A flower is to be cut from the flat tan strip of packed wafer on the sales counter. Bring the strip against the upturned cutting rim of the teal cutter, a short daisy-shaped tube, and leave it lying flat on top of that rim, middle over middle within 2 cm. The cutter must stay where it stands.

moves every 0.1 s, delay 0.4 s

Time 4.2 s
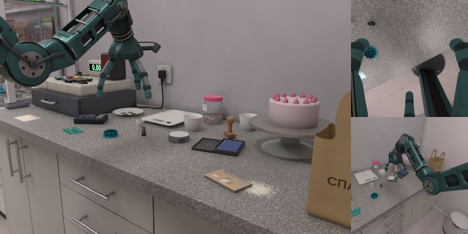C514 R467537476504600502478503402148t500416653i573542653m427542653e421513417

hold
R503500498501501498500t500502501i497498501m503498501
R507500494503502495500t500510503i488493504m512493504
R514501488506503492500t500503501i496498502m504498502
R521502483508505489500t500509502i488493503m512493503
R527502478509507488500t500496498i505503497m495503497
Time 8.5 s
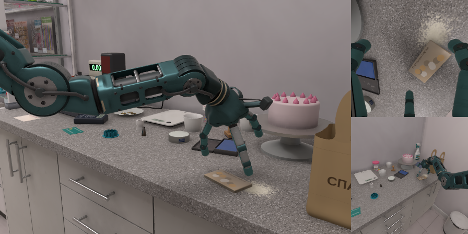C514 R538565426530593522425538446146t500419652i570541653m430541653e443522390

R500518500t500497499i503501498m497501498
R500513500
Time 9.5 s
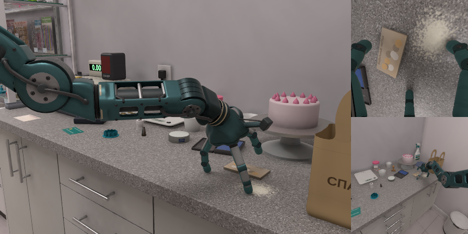C514 R539576426531593522424538446141t500420652i568539653m432539653e444520390

R504472505503495495500i499500500m500500501
R507467508505493495500
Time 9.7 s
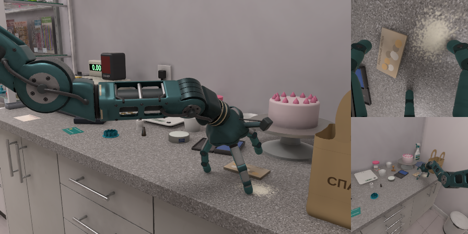C514 R539576426531593522424538446142t500420652i569540652m432539652e444520390

R510468511506490494500m502499500
R512473514507490493500
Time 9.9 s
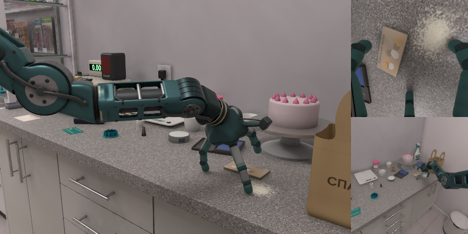C514 R539575426531592523426539445145t500420652i570541652m430540652e444521389

R512481516506491494500
R512488515505493495500
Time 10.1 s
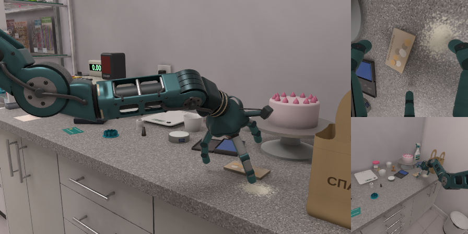C514 R540568428534590527430543443145t500420652i570540652m429541652e443522389

R511492514504494496500
R508496510503496497500
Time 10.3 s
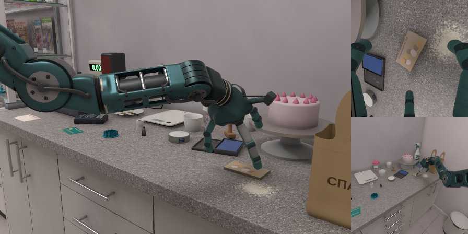C514 R542561431536587534437549440144t500420652i569540652m431540653e445519388

R504498505
hold
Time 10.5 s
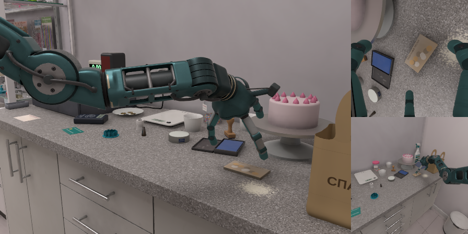C514 R545557434537584540443554438143t500420652i569540652m431540652e448516388

hold
hold
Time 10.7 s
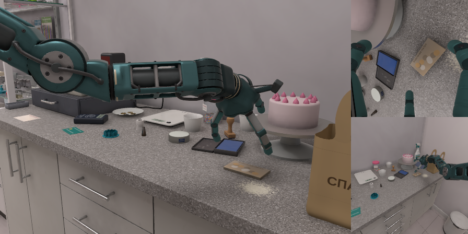C514 R547556437537582544447558438143t500420652i569540652m431540652e451511389

R500505500e500505500
R500513500e500512500
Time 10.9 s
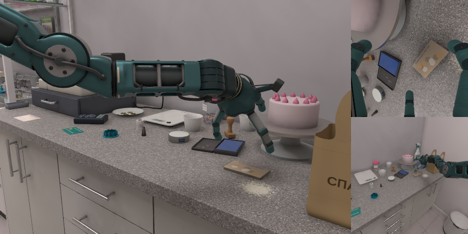C514 R548555438538581545448558438143t500420652i569540652m431540652e453509389

R500520500e500518500
R500524500e501519500
R500524500e501518500
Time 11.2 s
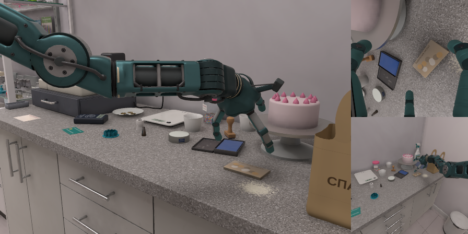C514 R548556438538581545448558438143t500420652i569540652m431540652e453509389

R501520500e501518500
R501515500e500521500
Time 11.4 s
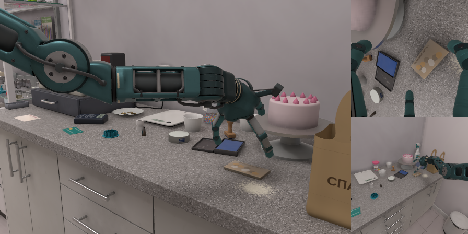C514 R548559438538581545448558438143t500420652i569540652m431540652e453511389

R500509500e499517500
hold
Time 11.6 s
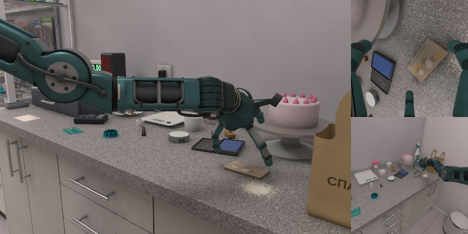C514 R548565438538581545448558438143t500420652i569540652m431540652e453516389

hold
R501505501t500501500i499499500m501499500
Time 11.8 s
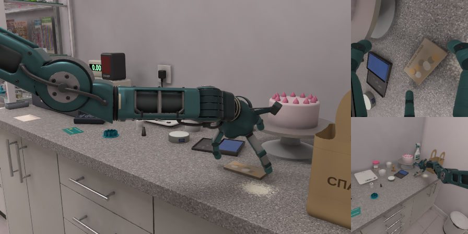C514 R548569438538581545448558438143t500420652i569540652m431540652e453520389

R502510502t500503501i495497502m505497502
R501510502499500501500t500504501i494496502m506497502
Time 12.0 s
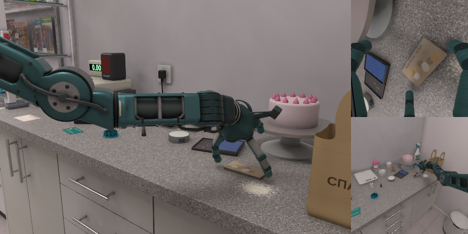C514 R548571438538581545448558438143t500420652i569540652m431540652e453524389

R500508500t500504500i496498500m504498500
R500505500500500500500t500508499i493496499m507496499
